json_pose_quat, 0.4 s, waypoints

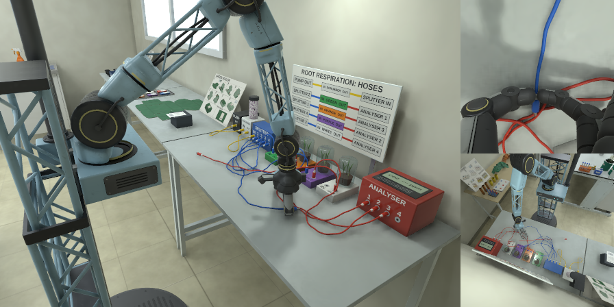R 612 -180 5, 11 0 -99, 56 83 6, 1, tips 0 -15 159, 30 125 157, 0 10 161, -30 122 160. Base. Camera -23 -839 659, 46 78 -43, 86 -51 0
{"arm": {"position": [0.612, -0.180, 0.005], "rotation": [0.053, 0.293, 0.954, 0.015], "gripper": 0.001, "thumb": [0.000, -0.015, 0.159], "index": [0.030, 0.125, 0.157], "middle": [0.000, 0.010, 0.161], "ring": [-0.030, 0.122, 0.160]}, "base": [0.000, 0.000, 0.000]}

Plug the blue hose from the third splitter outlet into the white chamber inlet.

{"arm": {"position": [0.610, -0.178, 0.008], "gripper": 0.000, "thumb": [0.000, -0.011, 0.156], "index": [0.030, 0.116, 0.163], "middle": [0.000, 0.003, 0.157], "ring": [-0.030, 0.120, 0.161]}}
